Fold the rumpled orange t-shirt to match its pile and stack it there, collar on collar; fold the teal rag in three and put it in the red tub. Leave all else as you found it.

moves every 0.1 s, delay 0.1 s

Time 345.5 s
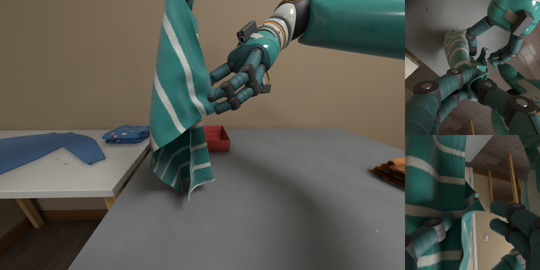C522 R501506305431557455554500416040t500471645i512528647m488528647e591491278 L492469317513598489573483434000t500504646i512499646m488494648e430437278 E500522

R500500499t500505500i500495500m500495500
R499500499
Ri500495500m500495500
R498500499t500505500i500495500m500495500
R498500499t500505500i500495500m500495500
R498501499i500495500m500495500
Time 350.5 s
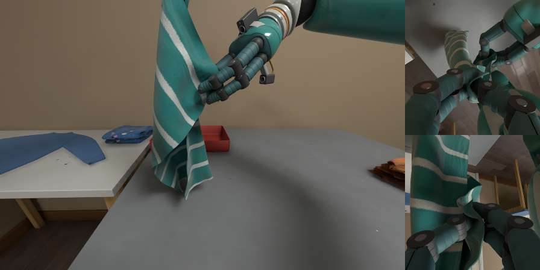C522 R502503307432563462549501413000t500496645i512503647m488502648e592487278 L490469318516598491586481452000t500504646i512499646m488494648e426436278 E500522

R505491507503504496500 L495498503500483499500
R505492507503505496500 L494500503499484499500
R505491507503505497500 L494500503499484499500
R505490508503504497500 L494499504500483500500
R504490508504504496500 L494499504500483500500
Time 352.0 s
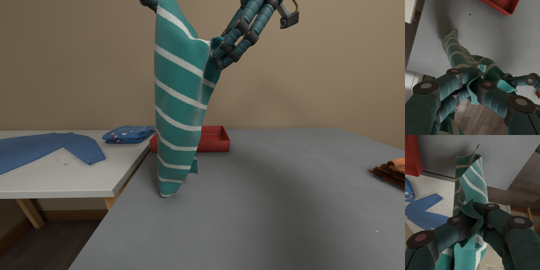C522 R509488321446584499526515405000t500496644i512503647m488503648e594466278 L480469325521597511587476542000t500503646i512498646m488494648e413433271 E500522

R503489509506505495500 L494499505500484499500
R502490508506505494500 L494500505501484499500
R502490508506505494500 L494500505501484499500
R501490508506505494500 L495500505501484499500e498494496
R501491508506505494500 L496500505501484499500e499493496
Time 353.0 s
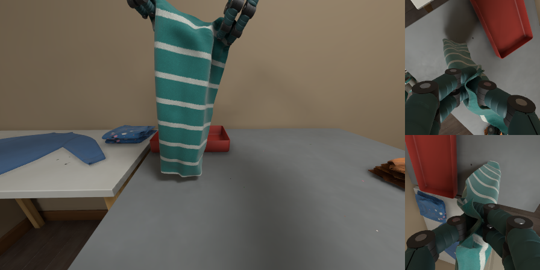C522 R511478331467592523514529405000t500496644i512503647m488502648e588453279 L474468331514596525548471583000t500503645i512497647m488495648e411429268 E500522

R500491508502505492500 L497501505502484500500
R500492508502505492500 L497501505502484500500
R500492508503506492500 L497501506501484499500
R500492507503506492500 L497501506501484499500
R500492507502506492500 L497502506502483500500
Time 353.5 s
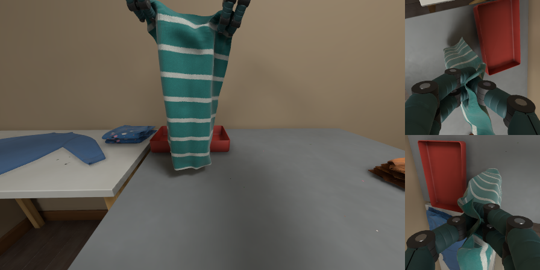C522 R511473336485594531508532406000t500496644i512503647m488502648e578445280 L472469335506595531518468593000t500502645i512496647m488497648e413427268 E500522

R500492507502505493500 L498501505502484500500m500527483
R500494506502504494500 L498501505501487500500
R500496505502503495500 L499501503501491500500
R500498502
L500500500500499500500
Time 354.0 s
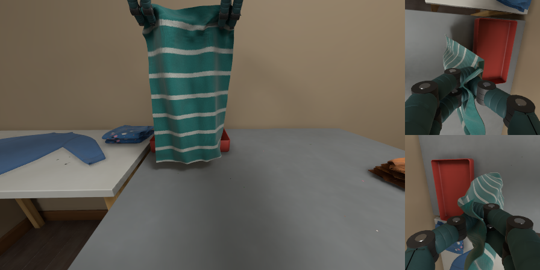C522 R512470339498594534505534406000t500496644i512503647m488502648e572442281 L471469337498594534497466594000t500502645i512496648m488498647e415426269 E500522

Lt500471479i500528483
hold
hold
hold
hold
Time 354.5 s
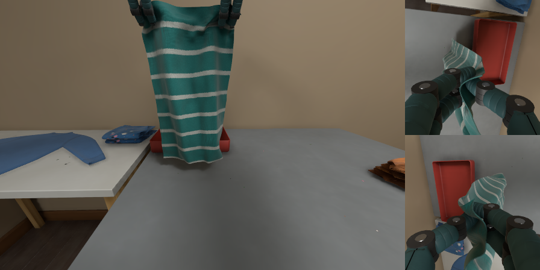C522 R512469339498594535505535406000t500496644i512503647m488502648e572441280 L471469337498594534496466594000t500501644i512496648m488499646e415426269 E500522

hold
hold
hold
hold
hold
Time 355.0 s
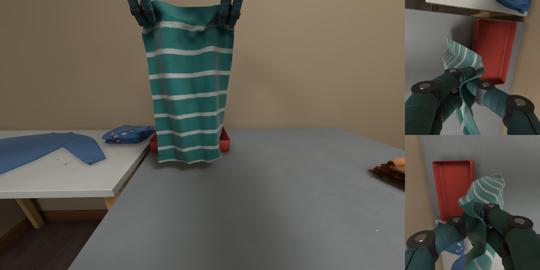C522 R512469339498594535505535406000t500496644i512503647m488502648e572441281 L471469337498594534496466594000t500501644i512496648m488499646e415426269 E500522

hold
hold
hold
hold
hold
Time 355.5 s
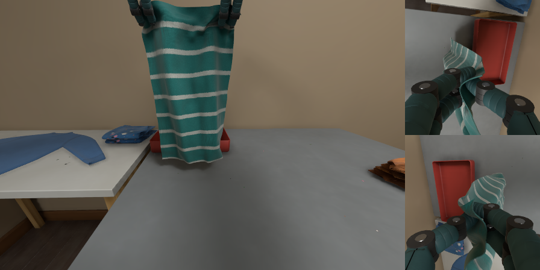C522 R512469339498594535505535406000t500496644i512503647m488502648e572441281 L471469337498594534496466594000t500501644i512496648m488499646e415426269 E500522

hold
hold
hold
hold
hold
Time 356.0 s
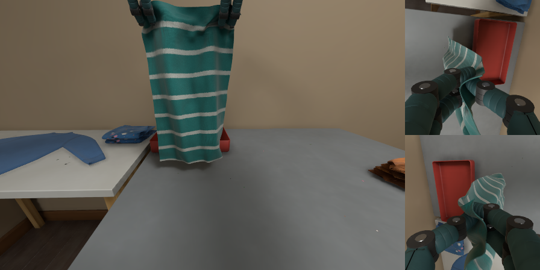C522 R512469339498594535505535406000t500496644i512503647m488502648e572441281 L471469337498594534496466594000t500501644i512496648m488499646e415426269 E500522

hold
R500501511 L498501511
R501503523 L497502522
R501508529499501500500 L497507528
R501513527 L497512527
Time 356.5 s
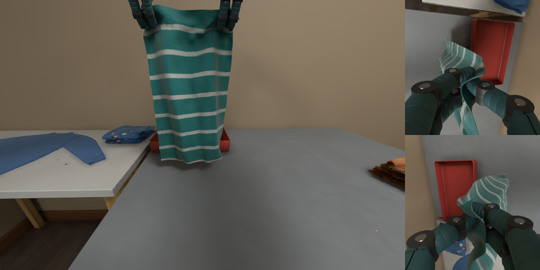C522 R512470344498594535505535406000t500496644i512503647m488502648e569442281 L470470342498594534496466594000t500501644i512496648m488499646e418427271 E500522

R501519515e496507503 L498519515501499499500
R501523500e509509502 L499523501
R501523488 L500523488
R501522480 L501521480
R501520475 L501521475
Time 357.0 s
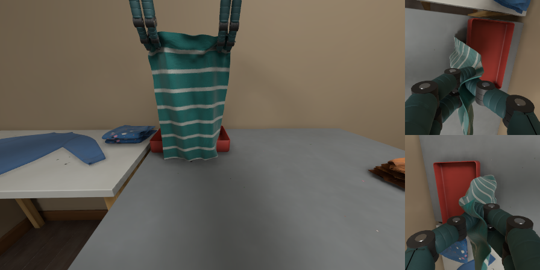C522 R512481347498594534504534406000t500496644i512503647m488502648e571448283 L469481345499594535495465594000t500501644i512496648m488499646e415432272 E500522

R501518472 L501519472e484497492
R501518472499500500500 L501518472499500500500
R501520474498500500500 L501519474498500500500
R501521475497500500500 L501521476
R501521476 L501522476498500500500
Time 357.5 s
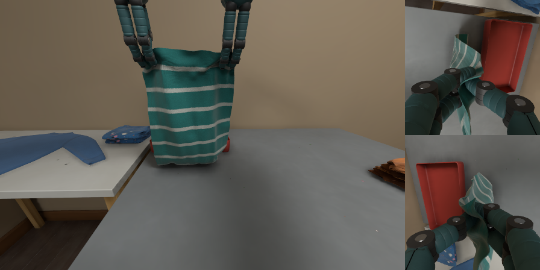C522 R513491334498594533504534406000t500496644i512503647m488502648e580452282 L470491332499594534495466594000t500501644i512496648m488499646e409432270 E500522

R500521476498500500500 L501521476498500500500
R501522475498500500500e510507498 L501522475497500500500
R501522476498500500500e509506498 L501522476497500500500
R501522476497500500500 L501522477497500500500
R501522476497500500500 L501522477497500500500
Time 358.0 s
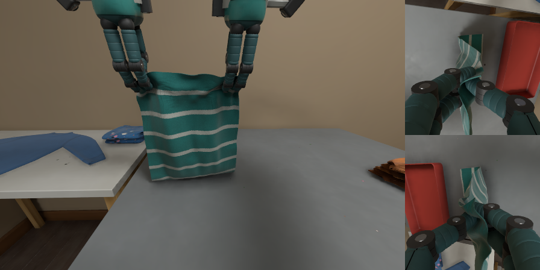C522 R513503320498595530504530405000t500496644i512503647m488502648e586457281 L471503318499595530495470595000t500501644i512496648m488499646e405434268 E500522

R501522476497500499500 L501522476497500500500
R500522477497500499500 L501522476497500500500
R500522477496500500500 L501522477497500500500
R501522477496499500500 L501522478497500500500e500504502
R501522476496499500500 L501523477496500500500
